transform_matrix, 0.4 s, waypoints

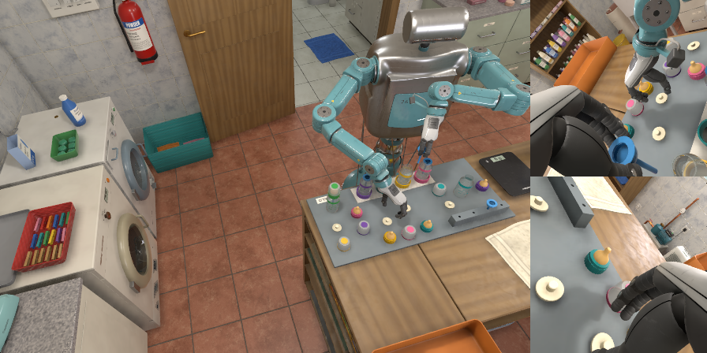R 588 -196 939, -1 0 -100, 76 65 0, 48, tips 16 15 125, 21 78 125, 4 79 126. L 433 -73 1101, 0 1 -100, -95 30 0, 28, tips 15 -26 124, 22 -68 126, 4 -69 125. Base. Camera 1315 -613 2063, -64 -5 -76, 3 100 -9
right matrix: -0.649 0.760 -0.007 0.588 0.760 0.649 0.001 -0.196 0.005 -0.005 -1.000 0.939; gripper: 0.048; thumb: 0.016 0.015 0.125; index: 0.021 0.078 0.125; middle: 0.004 0.079 0.126
left matrix: -0.298 -0.955 -0.001 0.433 -0.955 0.298 0.007 -0.073 -0.006 0.003 -1.000 1.101; gripper: 0.028; thumb: 0.015 -0.026 0.124; index: 0.022 -0.068 0.126; middle: 0.004 -0.069 0.125
base: 0.000 0.000 0.000

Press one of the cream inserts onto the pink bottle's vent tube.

right matrix: -0.673 0.739 0.003 0.608 0.739 0.673 -0.001 -0.208 -0.003 0.002 -1.000 0.921; thumb: 0.016 0.016 0.125; middle: 0.004 0.078 0.126
left matrix: -0.299 -0.954 -0.001 0.419 -0.954 0.299 0.004 -0.098 -0.003 0.002 -1.000 1.080; gripper: 0.025; thumb: 0.015 -0.028 0.124; index: 0.021 -0.067 0.125; middle: 0.004 -0.067 0.124
